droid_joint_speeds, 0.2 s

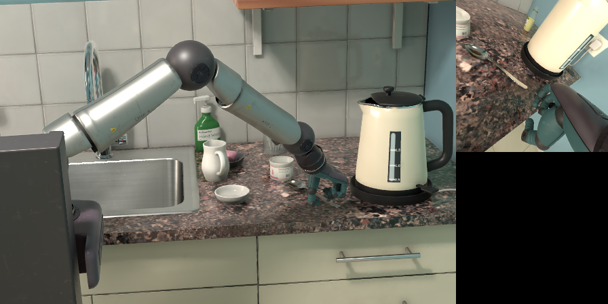R joints 75 64 12 64 3 17 -14, 366 -632 224, 8 4 -100, 50 -87 0, 13, tips 18 27 107, 17 67 108, 6 43 74, -10 40 66, -22 39 60. Torso joints 871. Camera -1260 -211 920, 94 -11 -31, -13 -99 -3

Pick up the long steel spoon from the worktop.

[-0.16, 0.14, -0.10, -0.29, 0.01, 0.13, 0.11, 0.86, 0.000, 0.000, 0.000, 0.000, 0.000, 0.000, 0.000, 0.000, 0.000, 0.000, 0.000, 0.000, 0.000, 0.000, 0.000, 0.000]
